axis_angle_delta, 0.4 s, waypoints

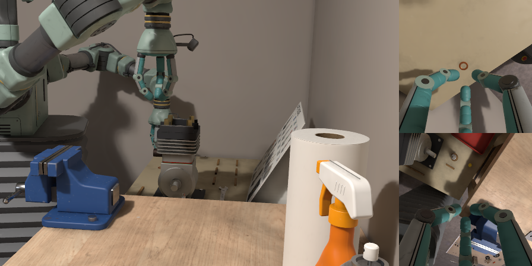R 399 -214 349, 0 0 -100, -25 -97 0, 16, tips 0 -16 147, 14 9 147, -14 8 146. L 461 368 76, 0 0 -100, -43 -90 0, 24, tips 0 20 147, 17 -10 147, -17 -10 146. Base. Camera 314 -1334 494, 16 97 -21, 99 -16 3

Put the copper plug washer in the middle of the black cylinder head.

right position: 0.0 0.0 0.0; rotation: 0.98 0.17 0.04 0.1; gripper: 1.6; thumb: 0.0 0.0 0.0; index: 0.0 0.0 0.0; middle: 0.0 0.0 0.0
left position: 0.0 1.0 -3.4; rotation: 0.28 -0.58 0.76 0.9; gripper: 2.4; index: -0.1 0.0 0.0; middle: 0.0 0.0 0.0
base: 0.0 0.0 0.0
